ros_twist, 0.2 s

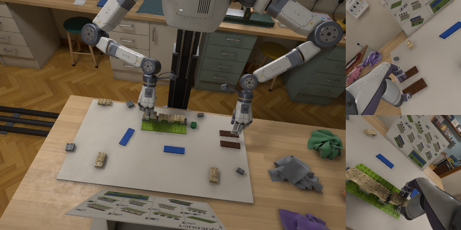R 413 -143 72, 1 -3 -100, 100 2 1, 26, tips 15 26 124, 24 67 125, 6 67 125, -10 43 56, -20 38 54. L 436 260 73, 0 0 -100, -100 -3 0, 41, tips 15 -19 124, 24 -76 126, 6 -74 125, -10 -40 66, -22 -39 59. Base. Camera 1040 -44 851, -63 1 -78, -9 99 9

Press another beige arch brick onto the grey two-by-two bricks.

right_twist: {linear: {x: 0.000, y: 0.000, z: 0.000}, angular: {x: 0.00, y: 0.00, z: 0.00}}
right_gripper: {position: 0.011}
right_thumb: {thumb_x: 0.000, thumb_y: 0.000, thumb_z: 0.000}
right_index: {index_x: 0.000, index_y: 0.000, index_z: 0.000}
right_middle: {middle_x: 0.000, middle_y: 0.000, middle_z: 0.000}
right_ring: {ring_x: 0.000, ring_y: 0.000, ring_z: 0.000}
right_little: {little_x: 0.000, little_y: 0.000, little_z: 0.000}
left_twist: {linear: {x: 0.000, y: 0.000, z: 0.000}, angular: {x: 0.00, y: 0.00, z: 0.00}}
left_gripper: {position: 0.058}
left_thumb: {thumb_x: 0.002, thumb_y: 0.092, thumb_z: 0.001}
left_index: {index_x: -0.023, index_y: -0.094, index_z: -0.004}
left_middle: {middle_x: -0.003, middle_y: 0.106, middle_z: -0.138}
left_ring: {ring_x: 0.000, ring_y: 0.000, ring_z: 0.000}
left_little: {little_x: 0.000, little_y: 0.000, little_z: 0.000}
cmd_vel: {linear: {x: 0.000, y: 0.000}, angular: {z: 0.00}}
